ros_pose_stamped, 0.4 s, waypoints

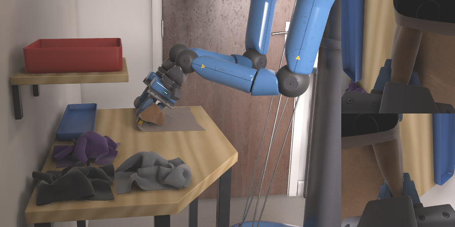R 545 -86 29, 60 8 -79, 80 0 60, 22. L 546 28 28, 61 -9 -79, -79 -1 -61, 27. Base. Camera 638 1354 402, -13 -96 -27, -99 13 0
right_pose: {position: {x: 0.5454, y: -0.0862, z: 0.0286}, orientation: {x: 0.662, y: 0.678, z: 0.252, w: 0.197}}
right_gripper: {position: 0.0224}
left_pose: {position: {x: 0.5455, y: 0.0276, z: 0.0285}, orientation: {x: -0.661, y: 0.678, z: -0.258, w: 0.196}}
left_gripper: {position: 0.0274}
base: {forward: 0.0000, left: 0.0000, turn_left: 0.000}

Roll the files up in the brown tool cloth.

right_pose: {position: {x: 0.5440, y: -0.0862, z: 0.0315}, orientation: {x: 0.622, y: 0.644, z: 0.342, w: 0.286}}
right_gripper: {position: 0.0189}
left_pose: {position: {x: 0.5437, y: 0.0275, z: 0.0308}, orientation: {x: -0.620, y: 0.646, z: -0.342, w: 0.285}}
left_gripper: {position: 0.0233}
base: {forward: 0.0001, left: 0.0000, turn_left: 0.000}
